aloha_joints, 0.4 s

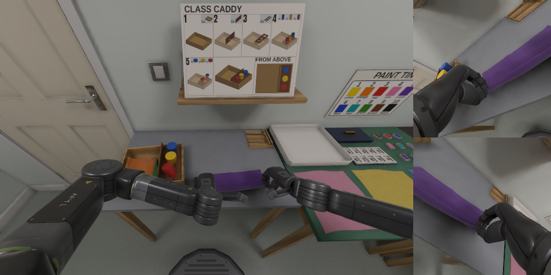R joints 45 73 -76 129 16 -53 73, 391 -259 46, 12 3 -99, 99 12 12, 0, tips 16 42 122, 23 56 124, 6 55 124, -10 43 56, -22 41 51. L joints 64 16 -99 119 16 -103 106, 366 -12 46, 13 0 -99, -99 -8 -13, 0, tips 17 -42 123, 24 -55 125, 6 -54 124, -10 -43 56, -22 -42 51. Torso joints 297. Base. Head 0 42. Camera 93 -2 611, 72 0 -70, 0 -100 0
[1.118, 0.273, -1.735, 2.074, 0.275, -1.793, 1.853, 0.00, 0.017, -0.042, 0.123, 0.024, -0.055, 0.125, 0.006, -0.054, 0.124, -0.010, -0.043, 0.056, -0.022, -0.042, 0.051, 0.794, 1.273, -1.333, 2.260, 0.286, -0.917, 1.268, 0.00, 0.016, 0.042, 0.122, 0.023, 0.056, 0.124, 0.006, 0.055, 0.124, -0.010, 0.043, 0.056, -0.022, 0.041, 0.051, 0.297, 0.000, 0.000, 0.000, -0.001, 0.732]

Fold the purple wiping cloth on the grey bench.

[1.081, 0.270, -1.746, 2.070, 0.276, -1.784, 1.869, 0.00, 0.017, -0.049, 0.120, 0.023, -0.051, 0.124, 0.006, -0.051, 0.123, -0.010, -0.043, 0.056, -0.021, -0.041, 0.051, 0.759, 1.278, -1.348, 2.258, 0.267, -0.906, 1.283, 0.00, 0.016, 0.047, 0.120, 0.023, 0.053, 0.123, 0.006, 0.053, 0.123, -0.011, 0.043, 0.056, -0.022, 0.041, 0.051, 0.296, 0.000, 0.000, 0.000, 0.000, 0.732]
